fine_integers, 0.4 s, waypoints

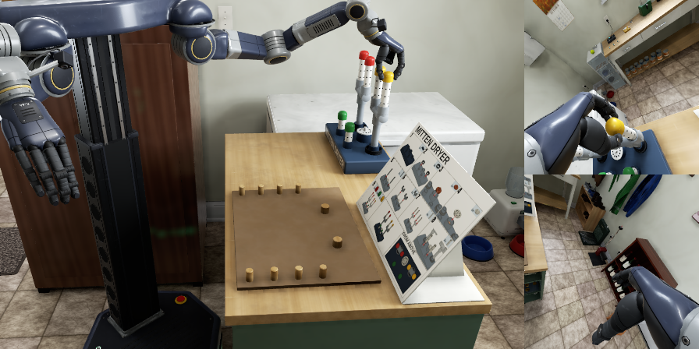R 464 -361 370, 0 0 -100, 100 0 0, 96, tips 15 -12 123, 21 106 124, 4 106 125, -13 107 122, -28 104 102. L 441 680 333, 3 0 -100, -49 -87 -1, 26, tips 15 -25 124, 24 -66 125, 6 -66 125, -10 -42 56, -22 -42 51. Base. Camera 1194 -587 756, -63 61 -48, 69 72 1
46448,-36103,37039,-22200,-22202,27,9600,1496,-1205,12306,2110,10566,12424,395,10633,12532,-1254,10669,12163,-2815,10436,10223,44094,68001,33315,-30349,7888,-397,2618,1529,-2521,12435,2439,-6631,12549,618,-6647,12515,-1001,-4217,5614,-2188,-4195,5064,0,0,0

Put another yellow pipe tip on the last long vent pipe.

46411,-36176,36999,-22199,-22206,1,9600,1492,-1200,12307,2112,10562,12425,393,10631,12533,-1256,10666,12164,-2816,10434,10224,43950,68139,32915,-30351,7886,-534,1200,1684,-4102,12080,2282,-5779,12358,607,-6001,12309,-1013,-4236,5604,-2134,-4154,5085,4,-4,-11
